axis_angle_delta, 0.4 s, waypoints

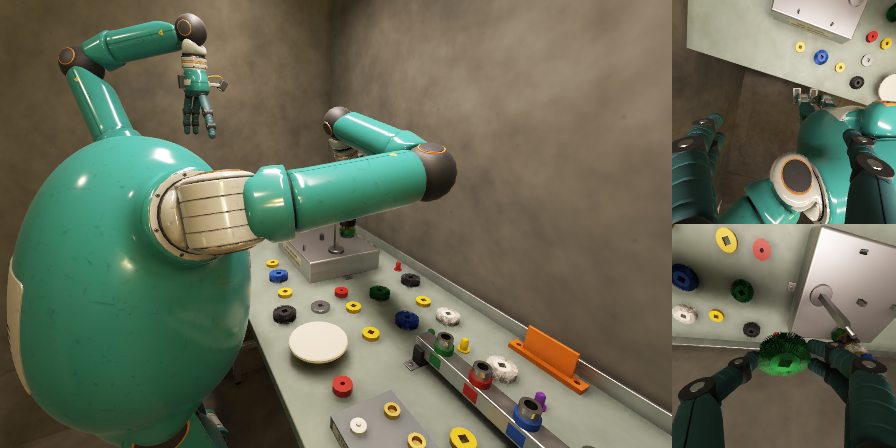R 484 -50 250, 41 5 -91, 1 100 6, 50, tips 0 -34 145, 12 33 146, -12 34 146. L 189 266 427, 0 0 -100, 0 -100 0, 126, tips 0 75 145, 12 -74 147, -12 -74 147. Base. Camera -141 -648 489, 64 70 -33, 75 -66 3

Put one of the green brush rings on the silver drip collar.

right position: 0.8 9.7 -0.3; rotation: 0.06 -0.04 1.00 8.3; gripper: 3.6; thumb: 0.0 1.6 -0.3; index: 0.0 -1.1 -0.2; middle: 0.0 -1.4 -0.3
left position: 0.0 0.0 0.0; rotation: -0.98 0.16 0.06 0.1
base: 0.0 0.0 0.0
